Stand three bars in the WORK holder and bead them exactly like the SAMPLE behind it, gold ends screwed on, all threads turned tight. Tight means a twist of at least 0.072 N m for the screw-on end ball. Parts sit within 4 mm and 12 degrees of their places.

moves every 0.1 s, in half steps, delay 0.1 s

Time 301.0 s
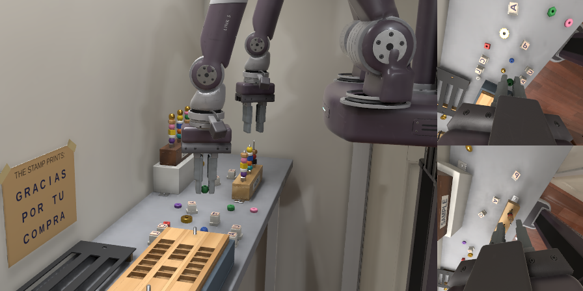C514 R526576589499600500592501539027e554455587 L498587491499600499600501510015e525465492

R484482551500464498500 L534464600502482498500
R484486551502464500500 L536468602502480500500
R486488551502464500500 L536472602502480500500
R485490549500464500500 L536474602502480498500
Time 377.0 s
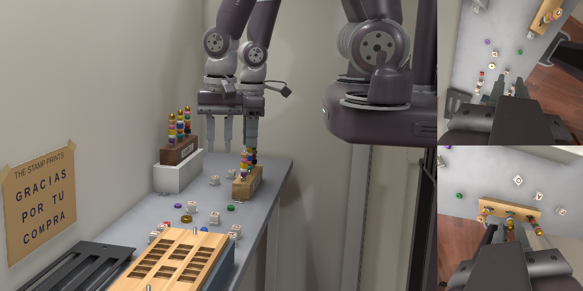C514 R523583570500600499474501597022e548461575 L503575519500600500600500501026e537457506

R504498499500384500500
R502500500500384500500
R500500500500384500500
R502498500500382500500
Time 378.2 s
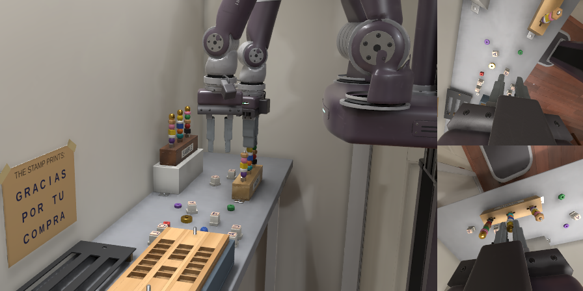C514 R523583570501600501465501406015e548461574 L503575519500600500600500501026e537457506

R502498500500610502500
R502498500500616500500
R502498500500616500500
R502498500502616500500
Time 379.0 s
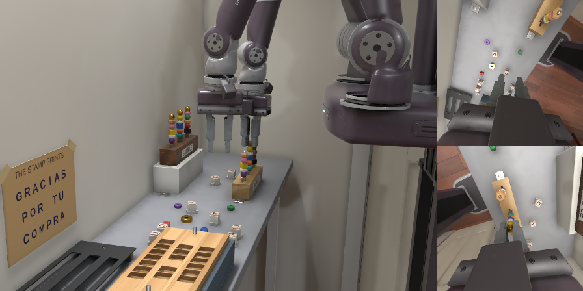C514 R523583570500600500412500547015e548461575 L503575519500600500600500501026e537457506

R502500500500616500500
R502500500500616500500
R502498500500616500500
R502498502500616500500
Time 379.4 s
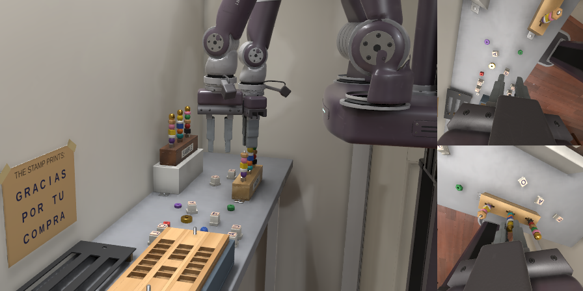C514 R523583570500600499481501598015e548461575 L503575519500600500600500501026e537457506

R502498502500616500500
R502498500500616500500
R502498500502616500500e506502499 Le498500500
R502498500502618500500
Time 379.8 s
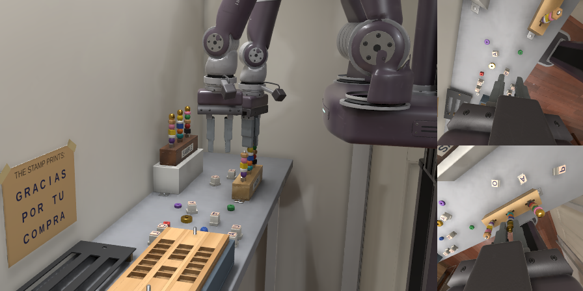C514 R523583570500600499564501577015e548461575 L503575519500600500600500501026e537457506

R502498500500618500500
R502498500500616500500
R502500500500616500500
R502500500502616500500
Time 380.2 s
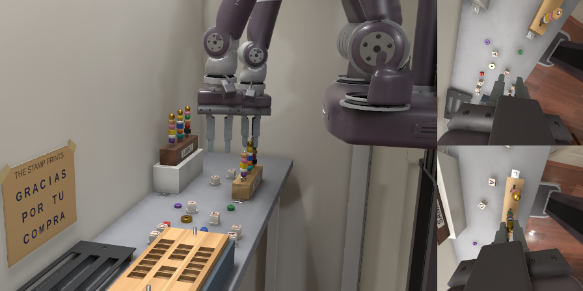C514 R523583570500600500600500498015e548461575 L503575519500600500600500501026e537457506

R504498501502616500500
R504498499500608502500
R502498500500568502500
hold
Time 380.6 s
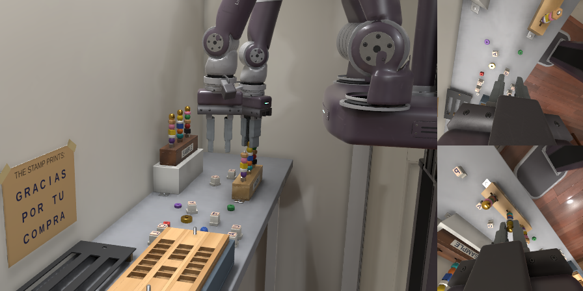C514 R523583570499600500565501424015e549461574 L503575519500600500600500501026e537457506

R502498500500504500500
hold
R502498500500492500510
R502498500500452500507
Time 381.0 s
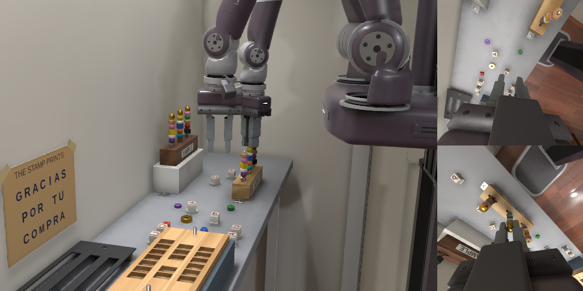C514 R523583570500600500564501423015e549461574 L503575519500600500600500501026e537457506

R502498500500412500500
R502500500500394500500
R502500500500390500500
R502498500500390500500
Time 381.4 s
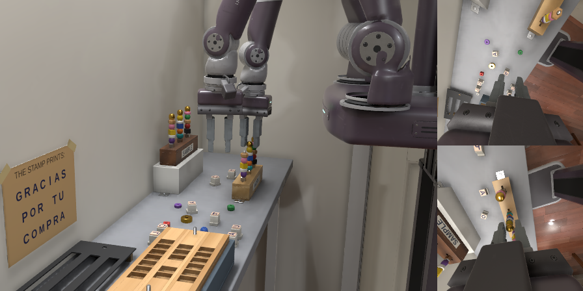C514 R523583570499600500599501489022e548461574 L503575519500600500600500501026e537457506

R500498502500392500500
R500498502500392500500
R502498500500390498500
R502498500500390498500
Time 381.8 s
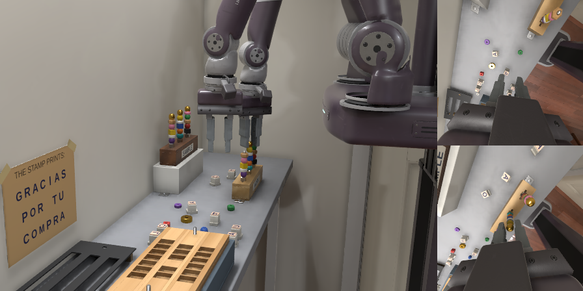C514 R523583570499600500581501558022e548461575 L503575519500600500600500501026e537457506

R502500500500390500500
R502500500500390500500
R502498500500392500500
R502498500500392500500
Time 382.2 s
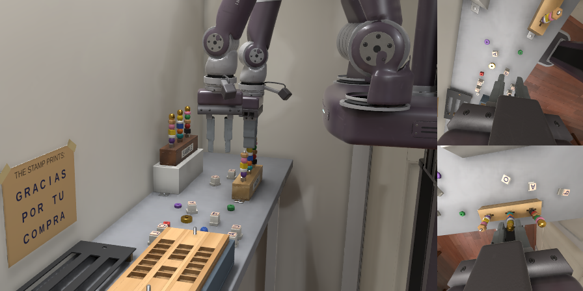C514 R523583570500600500511500599022e548461575 L503575519500600500600500501026e537457506

R502498500500390500500
R500498500500390500500
R500498502500390500500
R502498502500390500500
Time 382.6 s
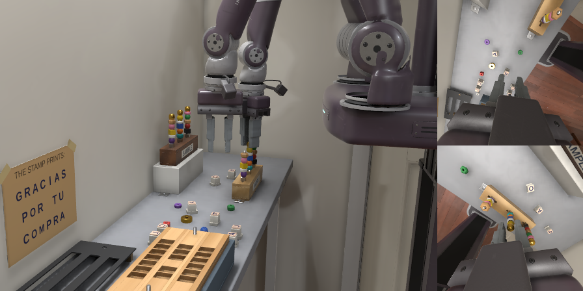C514 R523583570500600500433500575022e548461575 L503575519500600500600500501026e537457506

R502498500500392500500
R502498500500392500500
R502500500500390500500
R502500500500390500500
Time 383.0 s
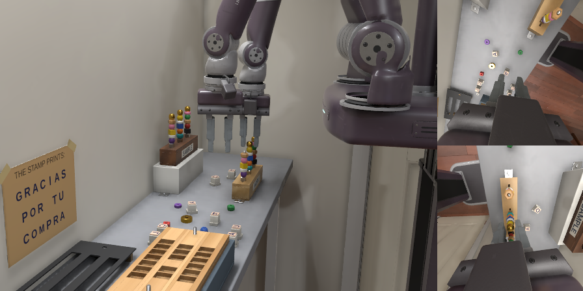C514 R523583570500600500400500501022e548461575 L503575519500600500600500501026e537457506

R502498500500390500500
R502498500500390500500
R502498500500392500500
R502498500500392500500
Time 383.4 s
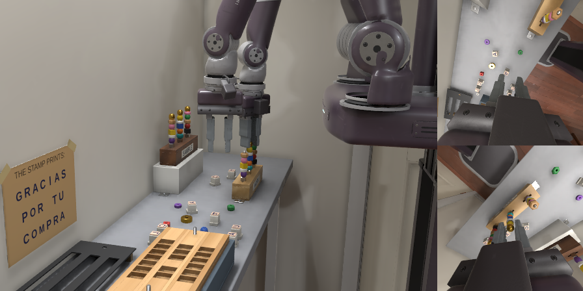C514 R523583570500600500433500426022e548461575 L503575519500600500600500501026e537457506

R502500502498398498478
R502500502498436498500
R502498500500478500500
hold
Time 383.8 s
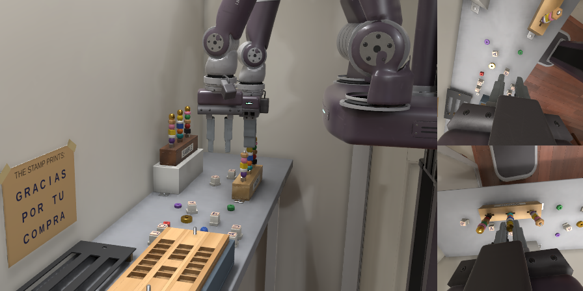C514 R523583571501600500486500401015e547461575 L503575519500600500600500501026e537457506

hold
hold
R502498500500546502500
R502500500500590502500
